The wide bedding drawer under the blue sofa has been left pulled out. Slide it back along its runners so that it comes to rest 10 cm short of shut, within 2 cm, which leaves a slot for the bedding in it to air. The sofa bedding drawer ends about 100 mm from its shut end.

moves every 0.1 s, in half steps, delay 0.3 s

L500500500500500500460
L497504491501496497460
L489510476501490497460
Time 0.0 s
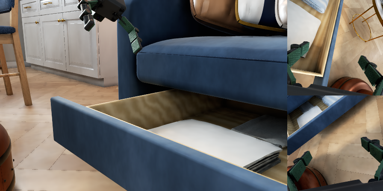C513 R421509307572564527528509404138e313477354 L483504417523566428429460441138e413406504

L480520452504482494460
L472530431505476492460
L468540414508470488460
L464546403510466486460
L464550398510462488460e501600461
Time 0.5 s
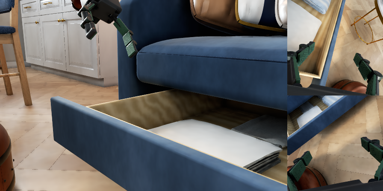C513 R421509307572564527528509404138e313477354 L481506412529566431433463436111e411408504

L464554396512462487460e495620446
L469560399513462489460
L471566400515464490460
L479576403516464492460
L489584406519464493460
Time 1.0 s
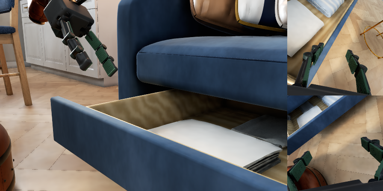C513 R421509307572564527528509404138e313478354 L474517392551567446448474419066e408426497

L503592418517464494460
L520600433518464496466
L533602456518466497500
L542594474516468498500
L543580490515474499500
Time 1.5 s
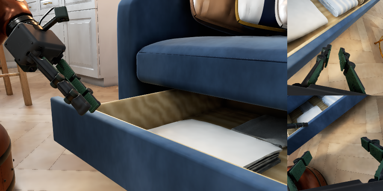C513 R421509307572564527528509404138e313477354 L472534373567567470471487405021e400456472

L540564498513478500500
L531548503509484501500
L522534502507488502500
L514520503
hold
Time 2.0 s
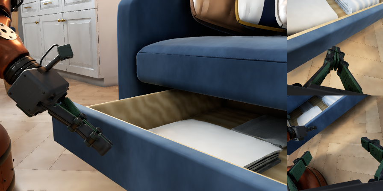C513 R421509307572564527528509404138e313477354 L481552368573568491490498400000e401472449

hold
hold
L501500502
L507500506
L516500513
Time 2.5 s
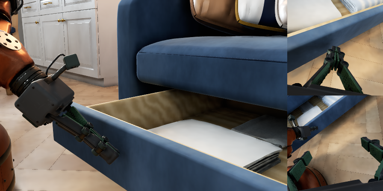C513 R421509307572564527528509404138e313477354 L483555368572569496494500400000e402474444

L522500519
L529500526499500498500
L535500532
L545500541
L567500558501498497500
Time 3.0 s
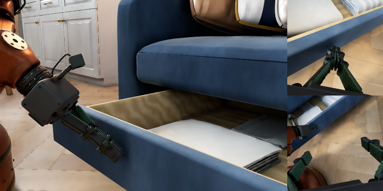C513 R421509307572564527528509404138e313477354 L485555371572569496494500400000e403474445

L582500570502498495500
R500500500 L587500574
L585500575502498495500
L583500574500498496500
L582500572500498496500
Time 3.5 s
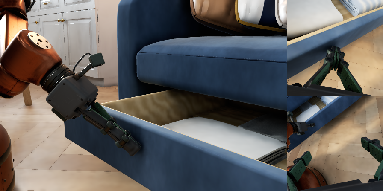C513 R421509307572564527528509404138e313477354 L495555379573568494493499400000e408472450

R500498500 L583500574500496496500
L583500574502496495500
L583500574
L581500574502498495500
L577498569500498496500
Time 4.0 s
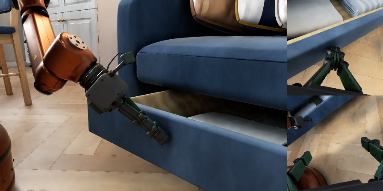C513 R420509307572564527528509404138e313477354 L510556392574567494493499400000e416469458

L571498565500498496500
L562498558
L552498549
L542498540
L533498532501498497500
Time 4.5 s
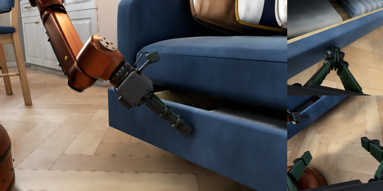C513 R421509307572564527528509404138e313477354 L525556405576565494493499400000e425466463

L527498526e503502497
L521498522e500504496
L517498517501496497500e500504496
L511498513
hold
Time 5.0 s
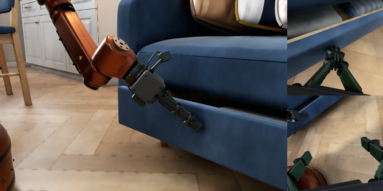C513 R421509307572564527528509404138e313477354 L532556411576565494493499400000e429464465

hold
hold
L492496496502498499540
L477492485502498499540
L453482466501500497540
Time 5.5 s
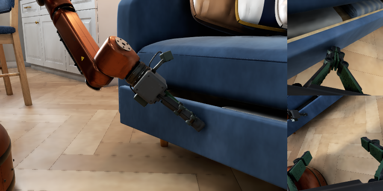C513 R421509307572564527528509404138e313477354 L533556412576564495494499400000e429465464

L433472452501500497540
L422456446500500500540
L421444448500500500540
L423432454500500500540
L426426461500500500540
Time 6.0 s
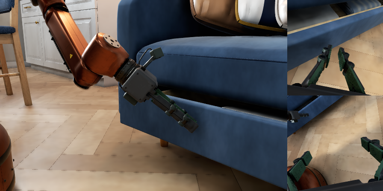C513 R421509307572564527528509404138e313477354 L526553407577564496494500400026e425465464

L434422467500500500540
L443424474500500500540
L454434481499500498540
L463444486499500498540
L473458491499500498540
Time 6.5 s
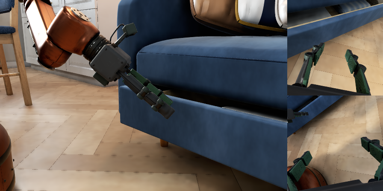C513 R421509307572564527528509404138e313477354 L510538398577564495494500400071e415463467

L483470494500500500540
L490484497500498500536
hold
hold
hold
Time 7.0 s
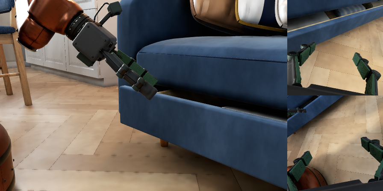C513 R421509307572564527528509404138e313477354 L504528395577564495494500400116e410460470

hold
hold
hold
hold
hold
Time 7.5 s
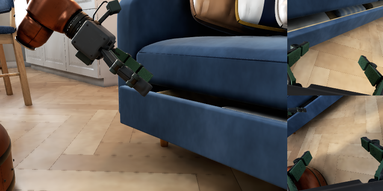C513 R421509307572564527528509404138e313477354 L503528395577564496495500400138e409460470

hold
hold
hold
hold
hold
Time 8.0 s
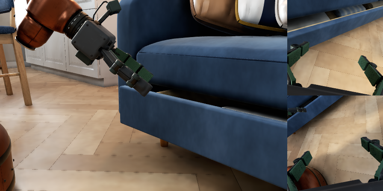C513 R421509307572564527528509404138e313477354 L503528395577564496495500400138e409461470

hold
hold
hold
hold
hold
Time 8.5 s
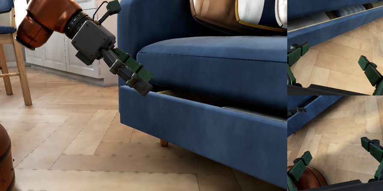C513 R421509307572564527528509404138e313477354 L503528395577564496495500400138e409461470

hold
hold
hold
hold
hold
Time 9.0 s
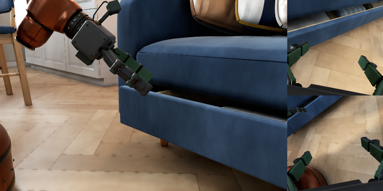C513 R421509307572564527528509404138e313477354 L503528395577564496495500400138e409460470

done
